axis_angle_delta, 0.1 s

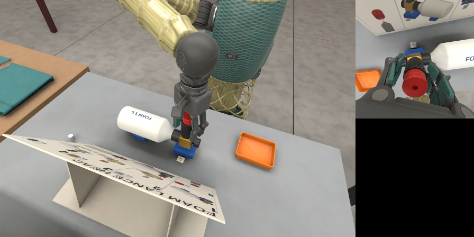R 772 -52 127, 0 0 -100, -46 -89 -1, 57. Camera 1109 20 563, -62 -20 -76, -34 94 4

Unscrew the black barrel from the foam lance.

position: 0.0 0.0 0.0; rotation: 0.00 0.01 -1.00 26.7
